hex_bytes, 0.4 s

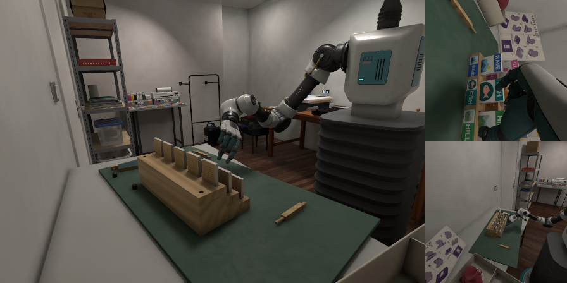R 29 277 720, -45 82 -34, 32 -21 -92, 43, tips 15 7 124, 15 86 125, 6 44 74, -10 40 66, -22 39 59. Base. Camera 387, -1 29 96, 100 4 0

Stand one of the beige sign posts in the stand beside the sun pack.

74E2EF7D9960B95CB18C0800800800800800800800800800800800800800800800800800800
